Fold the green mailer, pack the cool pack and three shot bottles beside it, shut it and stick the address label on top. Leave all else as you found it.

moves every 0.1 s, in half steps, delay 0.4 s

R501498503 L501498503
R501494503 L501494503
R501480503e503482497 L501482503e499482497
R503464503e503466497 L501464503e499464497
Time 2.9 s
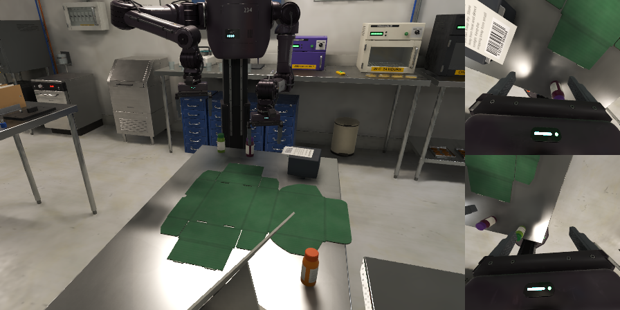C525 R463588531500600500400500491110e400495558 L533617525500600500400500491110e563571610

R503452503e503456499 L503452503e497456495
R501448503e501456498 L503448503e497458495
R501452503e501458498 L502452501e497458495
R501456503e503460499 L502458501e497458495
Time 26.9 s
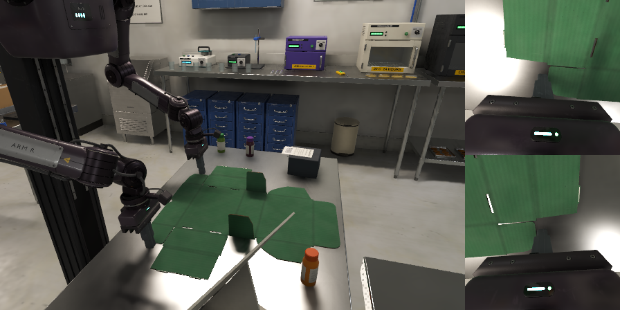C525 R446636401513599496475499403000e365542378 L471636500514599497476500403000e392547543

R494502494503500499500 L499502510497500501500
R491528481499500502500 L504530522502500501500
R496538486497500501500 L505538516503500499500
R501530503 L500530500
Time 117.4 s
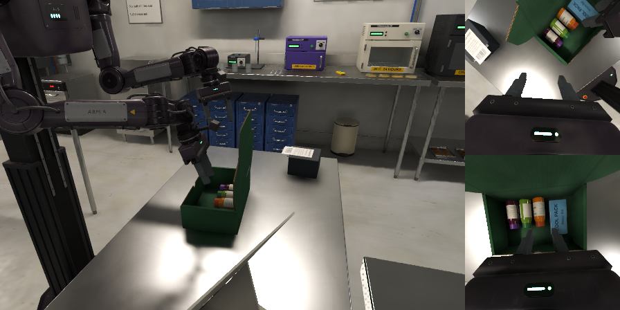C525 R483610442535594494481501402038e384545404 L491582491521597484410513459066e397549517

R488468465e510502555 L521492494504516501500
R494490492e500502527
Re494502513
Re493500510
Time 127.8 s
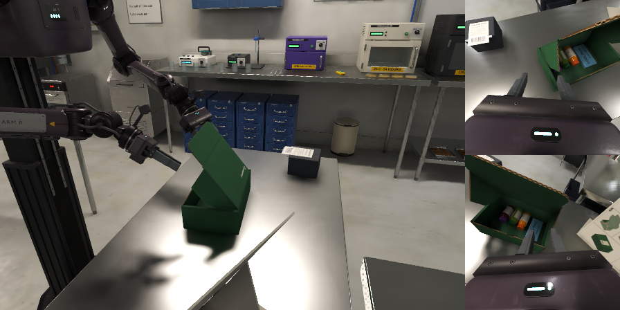C525 R464591429584554492515464408033e340545395 L485599488557570458435508425067e389540570

R514462521456458499505 L513524473517562512506
R521462519459458498500 L511524472517562512500
R524464518459458498500 L509528471515558511504
R527468515461460498500 L506536468514550509500
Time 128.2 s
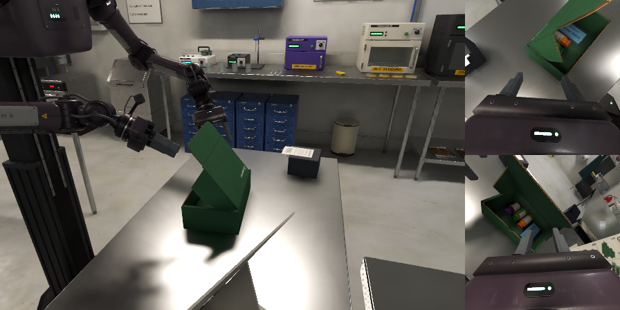C525 R463582434586552502540436434041e342541385 L489602488529580448408509462081e407535571

R531482510469470499496 L501540471511534506500
R535506501484484499500 L496542478506516502500
R540526498494494498488 L495542490
R545536495 L494538498
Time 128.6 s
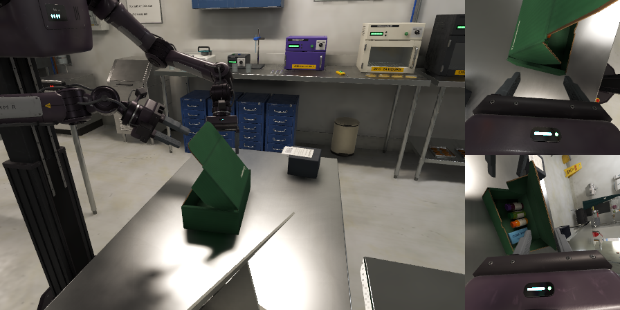C525 R468575438584553512554420474046e350537377 L492609482499587451400502507091e429530555

R534536498499500489464 L497526501
R508532500496500467500
R492528500492500451500
R492524498490500446500
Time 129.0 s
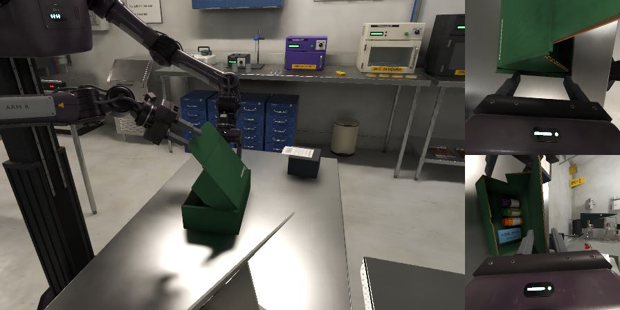C525 R477577438583554515556418490034e358537376 L492618477491589455402500519091e437526540

R499518497488502444500
R501518496489502442500
R501514496491502455500
R501506496496502480500
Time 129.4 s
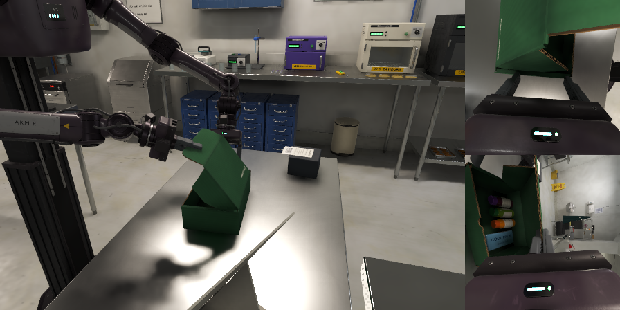C525 R478584438594531514533406494003e358540381 L492618477491588454402500519091e438526537

R503500497499502496540
R503500497500502500540
R501500496500502500540
R501500496500502500540
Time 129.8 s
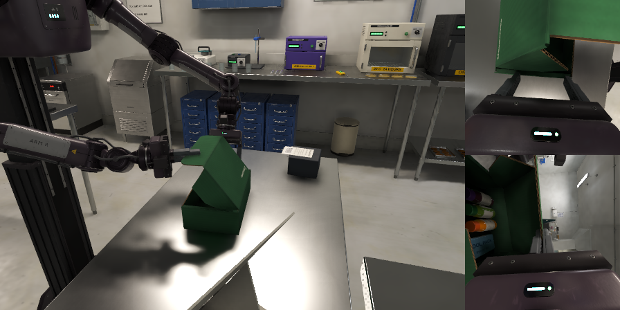C525 R478587438599497513497400501002e359546392 L492618477491588453402500519091e438526537

R501500496500502500540
R501502498500502500529
hold
R500500500
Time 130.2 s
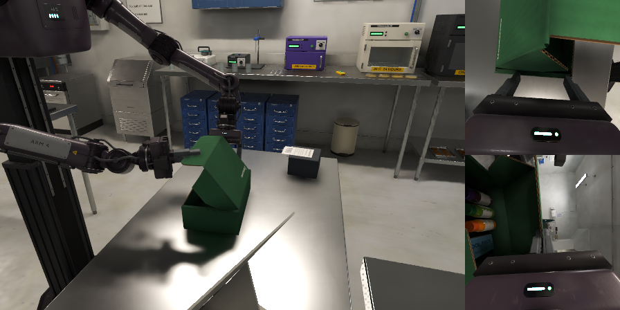C525 R478587438599497513497400501002e359546393 L492618477491588454402500519091e438526537

R480492504502500507521
R444478512504500520500
R433470514507502530513e451472449
R452472512511508533500e467478466
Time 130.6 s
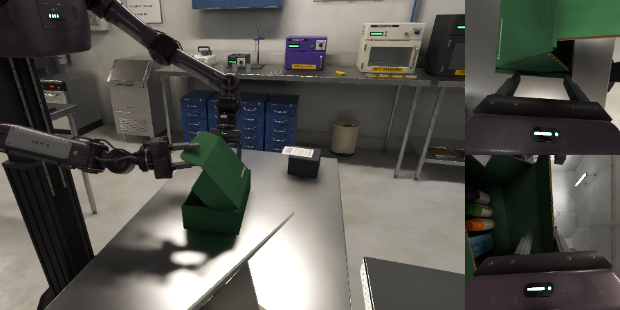C525 R478587438599496512496400501043e359547393 L492618477491588454402500519091e438526537

R484474510516516536506
R507472511520524544500
R519470512522530549507
R521470513524532551500
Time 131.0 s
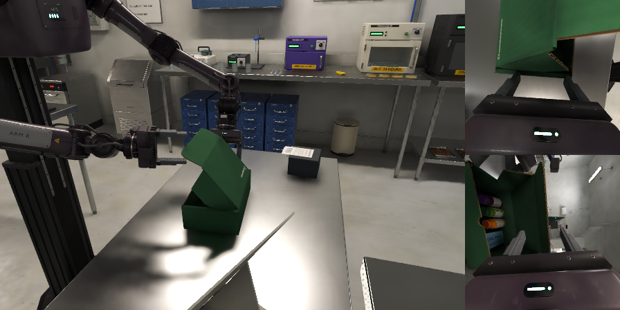C525 R467582440599512511513401497073e351543386 L492618477491588454402500519091e438526537

R520470510523532553506
R518470510523532553500
R522474511524532551503e624510566
R527480515524528550500e658482524
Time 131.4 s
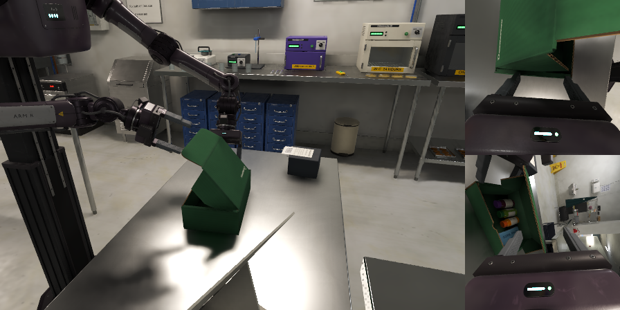C525 R469576443590544497542413476086e350544390 L492618477491588454402500519091e438525537

R536482513523528547500e661456496
R546484506522530549500e633450510
R546484502519528546500e597460537
R524490503512516529500
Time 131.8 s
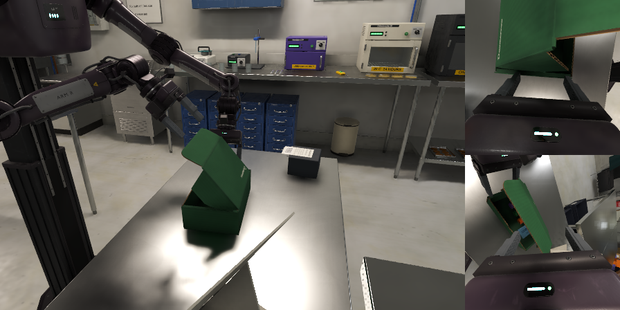C525 R473569445564576490563440450095e368550406 L492618477491588454402500519091e438525537

hold
hold
hold
R501502496
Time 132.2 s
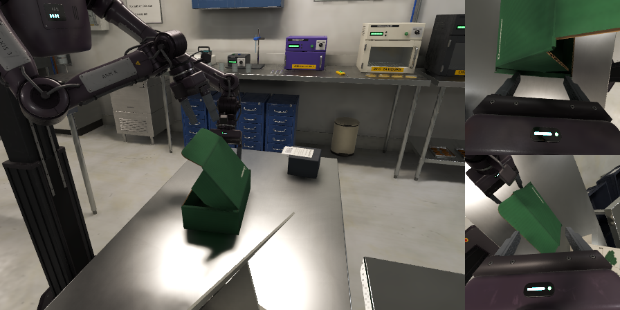C525 R481566447536593493566469431095e397541410 L492618477491588454402500519091e438526538

hold
R505502497
R506504495
R506504495
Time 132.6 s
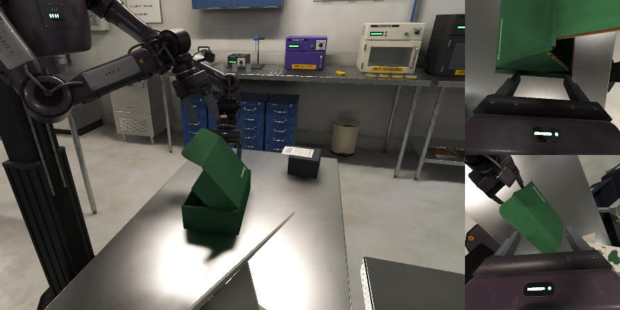C525 R482566448532594494565473429095e398540411 L492618477491588454402500519090e438526537

hold
hold
hold
hold
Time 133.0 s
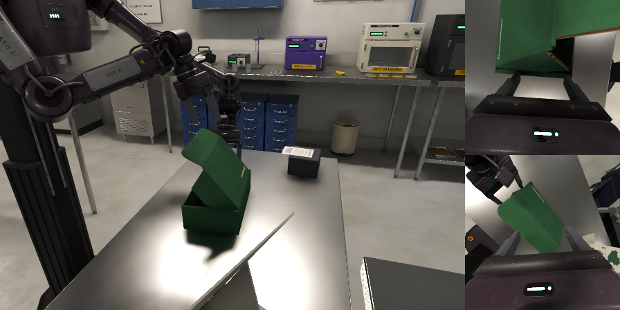C525 R483566447532594494565473429095e398540412 L492618477491588453402500519090e438526537

Re488508505
Re479514508
Re477514507
Re479512508
Re481512509
R501500498e482510509
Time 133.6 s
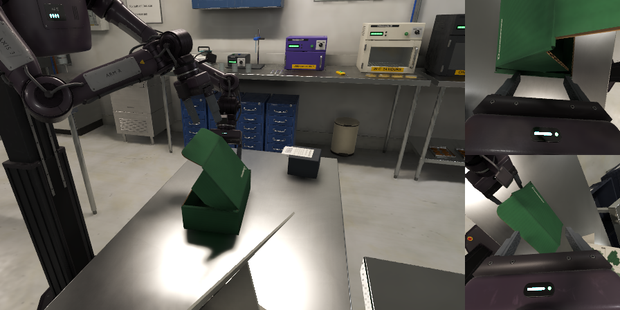C525 R483566447532594494565473429095e397541412 L492618477491588453402500519090e438526537

Re485508508
R498506499
R489530501
R483552501
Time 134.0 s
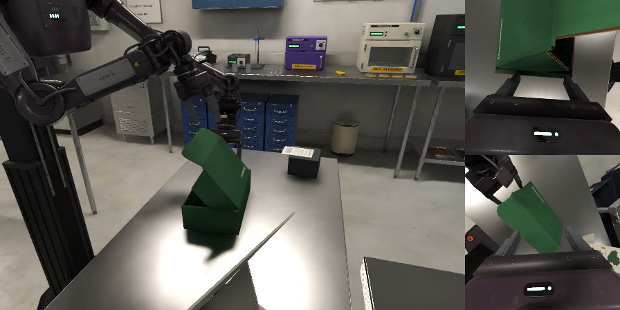C525 R483566447532594494565473429095e392544414 L492618477491588454402500519090e438526537

R490548499
R503532497
R509520497
R507518498
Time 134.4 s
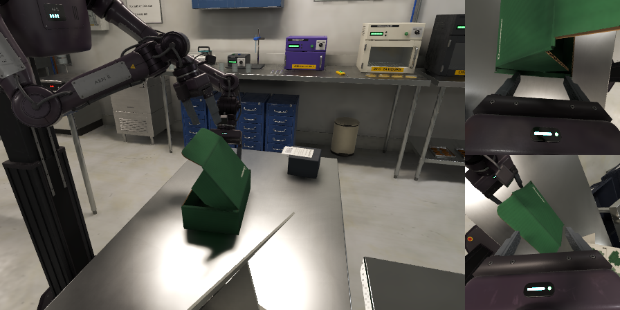C525 R483567447532594494565473429095e389546414 L492618477491588454402500519090e438526537

R504524499499502502500
R503534499500502506500
R501548498504500514500
R501558498505500518500
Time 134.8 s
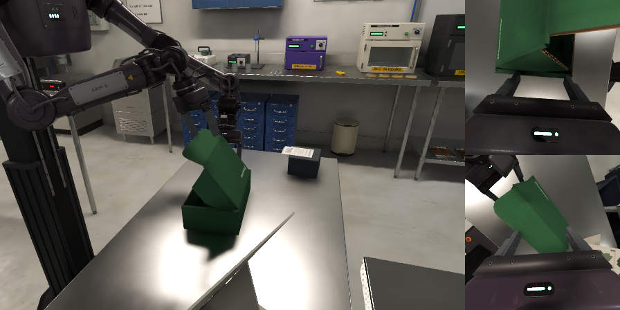C525 R481577447532595494566473429095e385547416 L492618477491588454402500519090e438526537

R501554498
R503546499498502499500
R501554498498502499500
R501566498501500503500
